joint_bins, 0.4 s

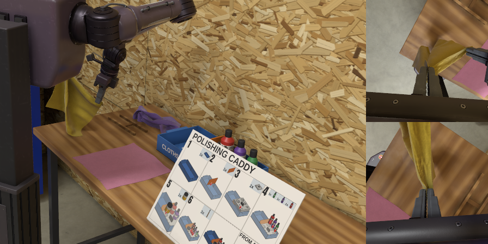R joints 101 28 -123 112 -43 4 74, 402 -23 159, -3 30 -95, 99 13 1, 2. L joints 119 36 -114 121 -72 18 -10, 398 117 290, -1 -2 -100, -7 -100 2, 2. Torso joints 878. Base. Camera -1156 -914 846, 87 30 -39, 36 -93 8

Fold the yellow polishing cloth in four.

121 122 124 108 136 146 97 2 131 121 128 130 128 128 84 2 128 128 128 128
